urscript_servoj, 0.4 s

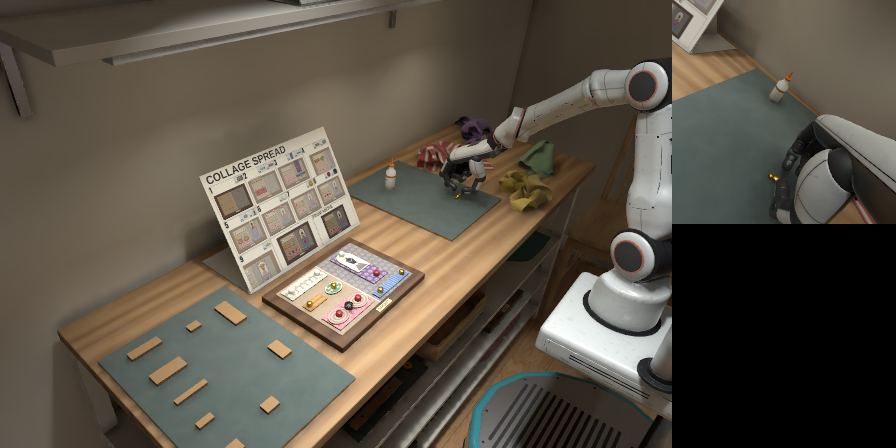R joints 27 13 114 35 30 -72, 609 -183 27, 0 0 -100, 100 4 0, 3, tips 24 49 154, 26 85 157, 9 61 106, -14 57 94, -30 55 85. Torso joints 379. Base. Camera 9 1129 790, 54 -64 -54, -75 -66 3
servoj([0.4677, 0.2229, 1.9984, 0.6151, 0.5189, -1.2493])
rq_move(249)
set_thumb([0.024, 0.049, 0.154])
set_index([0.026, 0.085, 0.157])
set_middle([0.009, 0.061, 0.106])
set_ring([-0.014, 0.057, 0.094])
set_little([-0.030, 0.055, 0.085])
set_torso([0.379])
set_base([0.000, 0.000, 0.0000])

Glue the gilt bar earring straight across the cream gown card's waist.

servoj([0.4697, 0.2501, 2.0142, 0.7054, 0.4857, -1.3375])
rq_move(250)
set_thumb([0.024, 0.048, 0.154])
set_index([0.025, 0.085, 0.156])
set_middle([0.009, 0.062, 0.106])
set_base([0.000, 0.000, -0.0001])
